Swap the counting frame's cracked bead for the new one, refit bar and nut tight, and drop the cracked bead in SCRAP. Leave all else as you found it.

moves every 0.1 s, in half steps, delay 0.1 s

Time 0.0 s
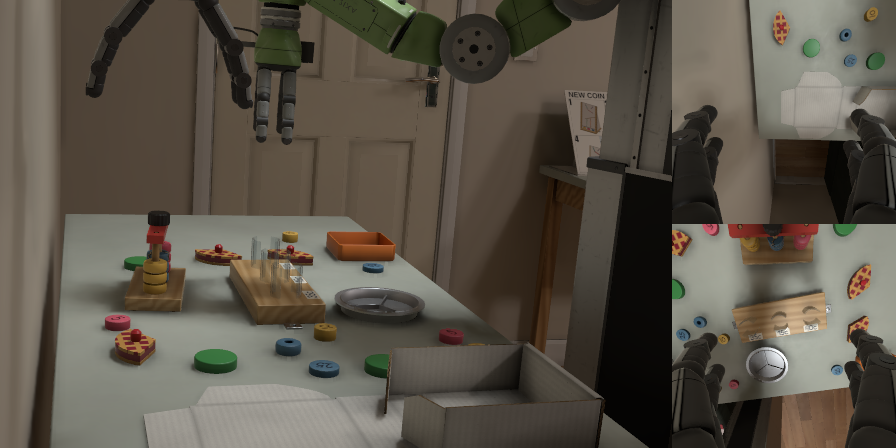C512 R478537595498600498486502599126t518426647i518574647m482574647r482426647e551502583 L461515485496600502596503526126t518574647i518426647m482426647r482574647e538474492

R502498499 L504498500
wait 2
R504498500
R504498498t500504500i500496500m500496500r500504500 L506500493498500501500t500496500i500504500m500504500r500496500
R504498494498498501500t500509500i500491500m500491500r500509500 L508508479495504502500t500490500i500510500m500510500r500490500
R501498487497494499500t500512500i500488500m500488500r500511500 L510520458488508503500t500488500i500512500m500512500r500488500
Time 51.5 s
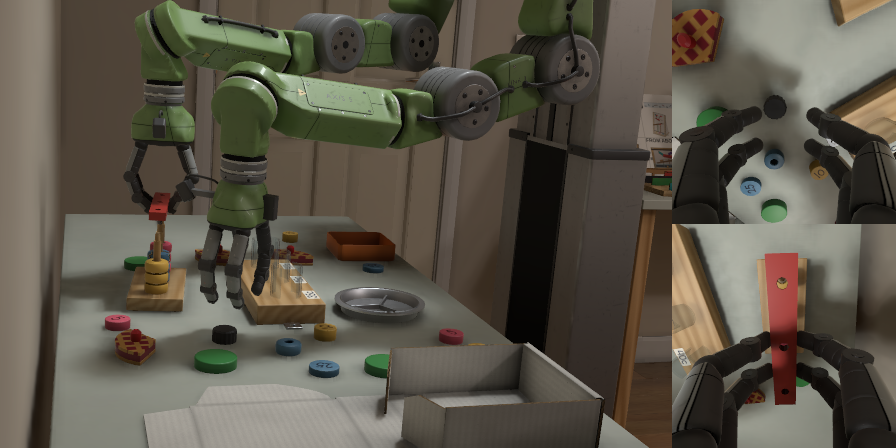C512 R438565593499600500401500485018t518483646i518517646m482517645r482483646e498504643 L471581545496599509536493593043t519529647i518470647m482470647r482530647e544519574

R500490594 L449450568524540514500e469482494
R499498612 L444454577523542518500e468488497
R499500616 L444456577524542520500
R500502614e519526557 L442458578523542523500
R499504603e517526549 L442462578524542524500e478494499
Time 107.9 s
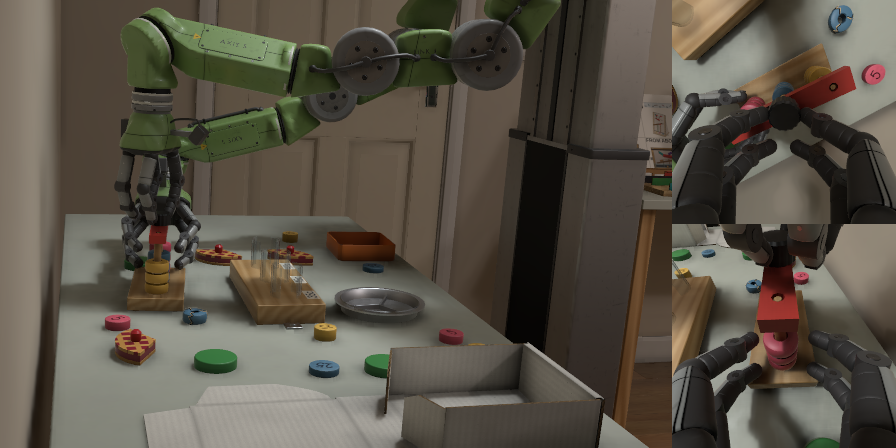C512 R436590602513552416401500485047t518468646i518532647m482532646r482468646e497528672 L435570587500600500468500405028t518522647i518478646m482485645r482515644e512509589

hold
L503500501500504500500t500481493i500524491m500514494r500486494
Rm500501500 L503500501500516500500t500471486i500537481m500524486r500475486
L503500503500530500500t500467483i500542476m500527483r500473483
L505500507500542500500t500466482i500543475m500526483r500474483
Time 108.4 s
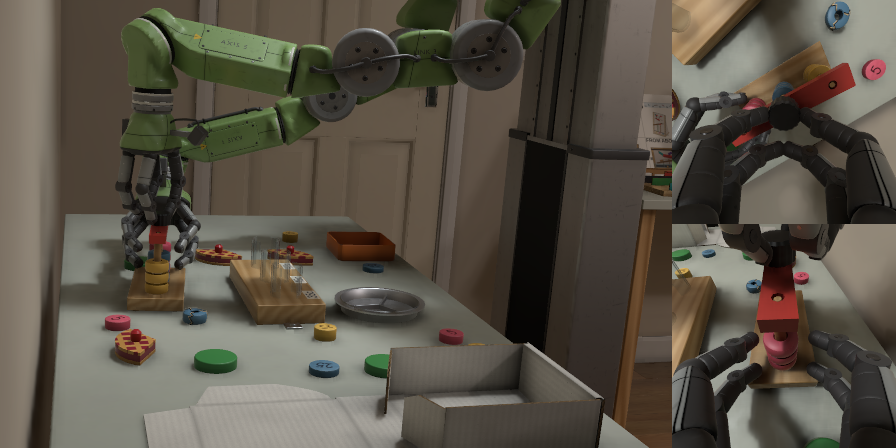C512 R436590602513552416401500485047t518468646i518532647m482532646r482468647e497527672 L435570588500600500461500408025t518520647i518479646m482495641r482505641e512509589

L505500507499550498500t500467483r500475484
L507498506499554498500m500525484
L507498506500554500500
L509498505500554500500
Rm500502501 L509498505500548500500
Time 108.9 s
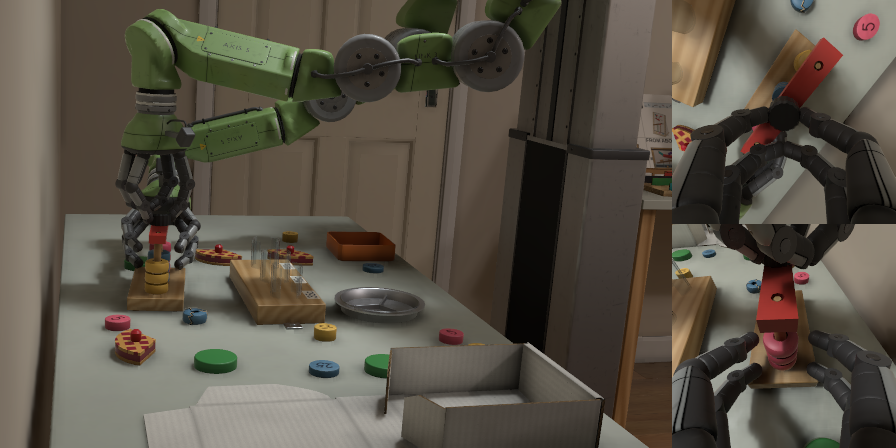C512 R436590602513552416401500485047t518468646i518532647m482532646r482468647e497527672 L436570589500600500424500435024t519520646i518480646m482495641r482505641e513511590

L508498503500538500500
Rr500501500 L505498502500524500500
hold
hold
hold
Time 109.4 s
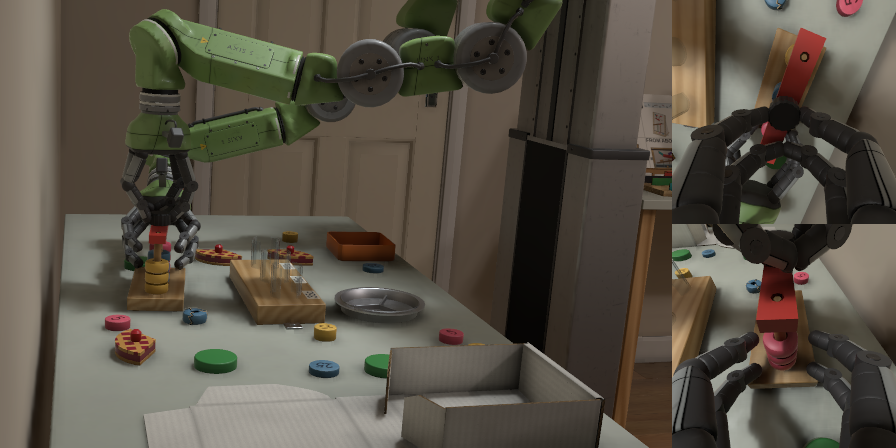C512 R436590602513552416401500485047t518468646i518532647m482532646r482468646e497528672 L437570590499600500411499454024t519520646i518480646m482495641r482505641e514513590

L504498498499512498500
L506498499499524498500
L507498501500530500500
Rr500502501 L506498499500528500500
Rm500503501 L504498500500518500500
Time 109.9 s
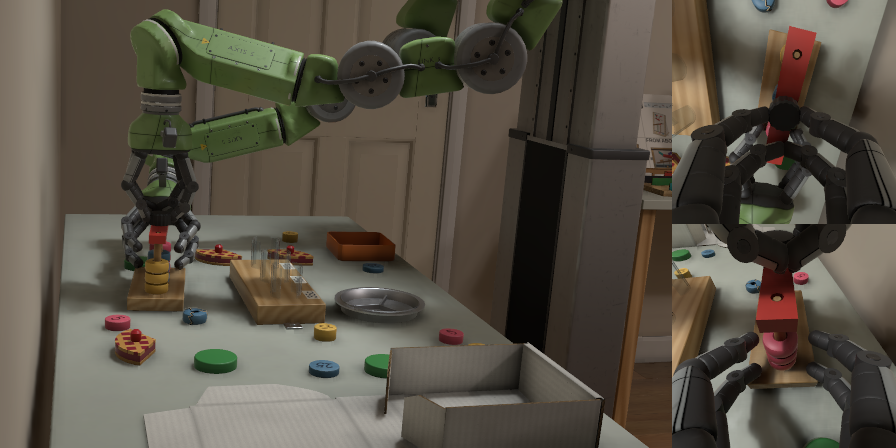C512 R436590602512552416401500485047t518468646i518532647m482531646r482468646e497528672 L437570590500600500404500471023t520520646i518480646m482495641r482505641e515514590

L504498498500508500500
hold
hold
L502496499499498498500t499475489i501533484m500520489r500481489
Rm500503501 Lt499491497i500512496m500507497r500493497
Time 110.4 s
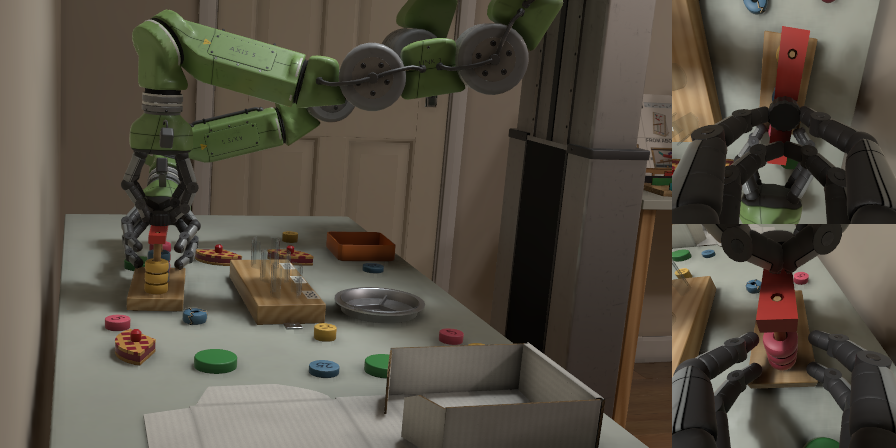C512 R436590602513552416401500485047t518468646i518532647m482532647r482468647e497528672 L438570590499600500404499474023t520519646i518480646m482495641r482505641e515514590

L502498499500496500500t500501500i500499500m500499500r500501500
L502498499500496500500t500501500
Lt500501500i500499500m500499500r500501500
Rm500503501 L500498500t500501500i500498500m500499500r500502500
R508514499 L500494500t500504499i500495500m500492501r500508501
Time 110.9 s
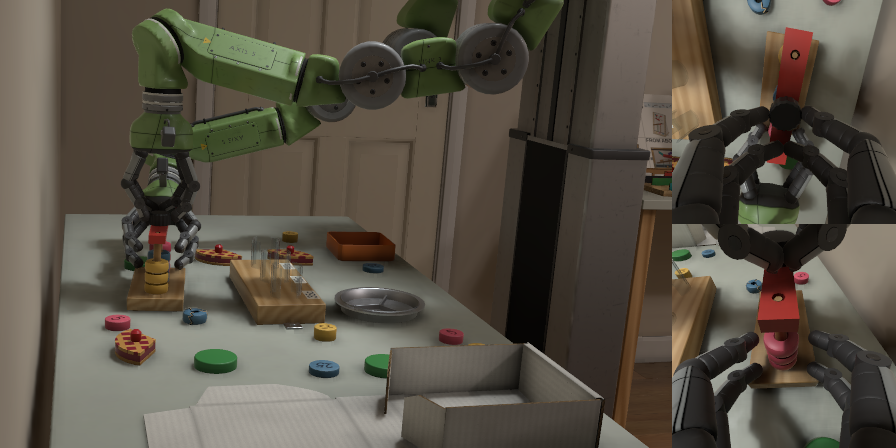C512 R436590603513552416401500485047t518468646i518532647m482532647r482468647e497528672 L438570590500600500404500471029t520523647i518478647m482493642r482507642e515514590

R509508500 L499488498t499509499i500491500m500483503r500517503
R510498507r500501500 L501478497500496500500i500493500m500482504r500518504
R507484516 L507470495503490501500t499503500i500497500m500486503r500514503
R507466536m500501500r500499500 L517470488503472503500m500491502r500508502
R505448552m500499499r500498500 L526476480507450506500r500504501
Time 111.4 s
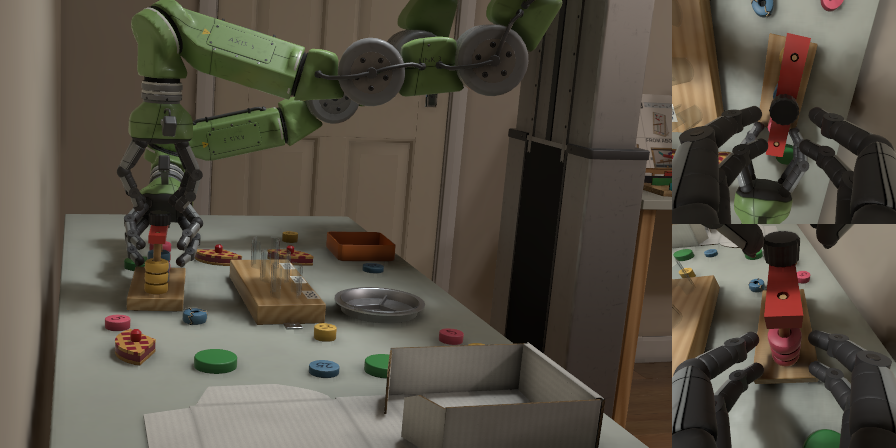C512 R436588605513553416401500485047t518468646i518532647m482535648r482470647e499528673 L438565590499600501406500466045t519531646i518470647m482475645r482526645e515512590

R510436561503502501500m500498499 L535488469510426509500r500503501
R511426559504504500500m500498499 L539498465515408509500
R512420558506506499500 L542504462518400507500
R515422559508508499500m500499500 L540504461522398506500
R520430570510510498500 L536506462525398502500e552520479
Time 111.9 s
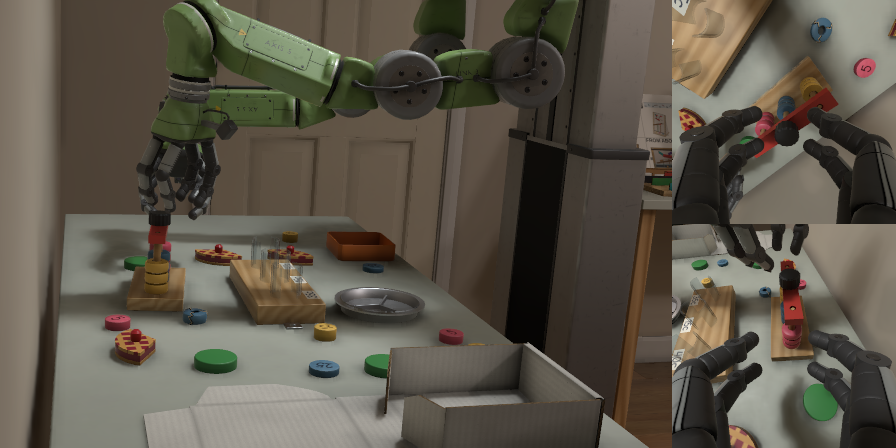C512 R438571620509556418401500489048t518468646i518532647m482533646r482468647e508525679 L446563582489599508453502412043t519530646i518471647m482471646r482529646e527516585

R525438581510510498500 L533506466527398501500
R526442589511510500500 L530506469529400501500
R527446591511510500500 L528510468531400497500
R527444591511510500500 L524512465535402495500
R525444592510510498500e522492516 L522516466536404493500
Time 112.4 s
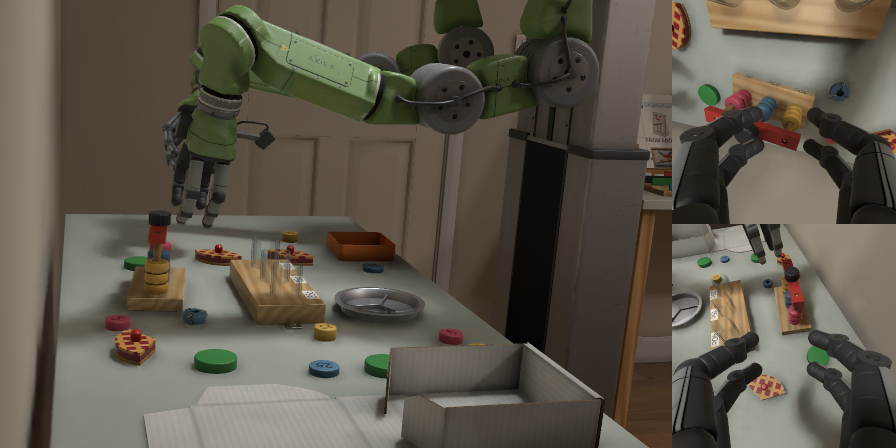C512 R444555642501563422400501499048t518468646i518532647m482532647r482468647e519520685 L453565574476595518539526412043t519530646i518471647m482471646r482529646e541520581

R525444592510510498500e516504517 L517518469536410493500
R527448591508510499500e512504517 L513520470538414492500
R524450585509510500500e507496516 L509522472537418490500
R522454575509508500500e504490514 L508526474537422490500
R516466556506506499500e500488511 L506528478539426489500e512504497
